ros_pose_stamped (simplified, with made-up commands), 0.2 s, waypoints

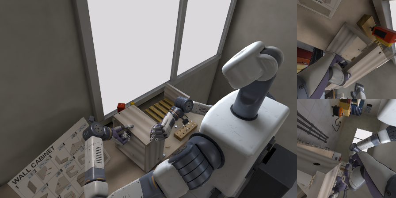R 363 90 289, 58 68 -44, -76 65 0, 0, tips 18 36 106, 19 54 108, 6 45 62, -10 43 56, -22 41 51. L 480 107 252, -16 -99 0, -1 0 100, 10, tips 14 -34 124, 23 -59 125, 6 -59 125, -10 -43 56, -22 -42 51. Base. Camera -71 545 1031, 54 -55 -64, -69 -73 4
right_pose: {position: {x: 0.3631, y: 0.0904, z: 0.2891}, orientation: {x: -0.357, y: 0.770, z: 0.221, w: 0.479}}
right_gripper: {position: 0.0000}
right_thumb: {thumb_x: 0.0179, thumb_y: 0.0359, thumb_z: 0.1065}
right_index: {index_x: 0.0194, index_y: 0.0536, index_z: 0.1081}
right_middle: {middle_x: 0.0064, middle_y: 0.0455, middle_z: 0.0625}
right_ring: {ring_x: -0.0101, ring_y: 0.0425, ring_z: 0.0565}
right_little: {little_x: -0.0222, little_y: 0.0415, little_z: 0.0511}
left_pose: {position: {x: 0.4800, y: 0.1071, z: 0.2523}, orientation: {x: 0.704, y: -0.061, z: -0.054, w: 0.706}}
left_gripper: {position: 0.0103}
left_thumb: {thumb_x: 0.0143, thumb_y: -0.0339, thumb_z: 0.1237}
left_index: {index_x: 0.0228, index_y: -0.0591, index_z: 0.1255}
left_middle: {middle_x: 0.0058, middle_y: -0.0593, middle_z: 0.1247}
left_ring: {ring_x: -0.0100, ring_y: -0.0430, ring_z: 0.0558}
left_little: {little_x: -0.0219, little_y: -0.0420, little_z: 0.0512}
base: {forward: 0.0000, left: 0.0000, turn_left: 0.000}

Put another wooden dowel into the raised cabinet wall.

right_pose: {position: {x: 0.3627, y: 0.0897, z: 0.2859}, orientation: {x: -0.358, y: 0.769, z: 0.222, w: 0.481}}
right_thumb: {thumb_x: 0.0184, thumb_y: 0.0407, thumb_z: 0.1044}
right_index: {index_x: 0.0201, index_y: 0.0486, index_z: 0.1052}
right_middle: {middle_x: 0.0065, middle_y: 0.0455, middle_z: 0.0624}
right_ring: {ring_x: -0.0098, ring_y: 0.0430, ring_z: 0.0567}
right_little: {little_x: -0.0216, little_y: 0.0415, little_z: 0.0516}
left_pose: {position: {x: 0.4800, y: 0.1061, z: 0.2522}, orientation: {x: 0.704, y: -0.061, z: -0.054, w: 0.706}}
left_gripper: {position: 0.0000}
left_thumb: {thumb_x: 0.0165, thumb_y: -0.0589, thumb_z: 0.1131}
left_index: {index_x: 0.0212, index_y: -0.0460, index_z: 0.1204}
left_middle: {middle_x: 0.0052, middle_y: -0.0478, middle_z: 0.1192}
left_ring: {ring_x: -0.0102, ring_y: -0.0433, ring_z: 0.0555}
left_little: {little_x: -0.0212, little_y: -0.0412, little_z: 0.0508}
base: {forward: 0.0000, left: 0.0001, turn_left: 0.000}
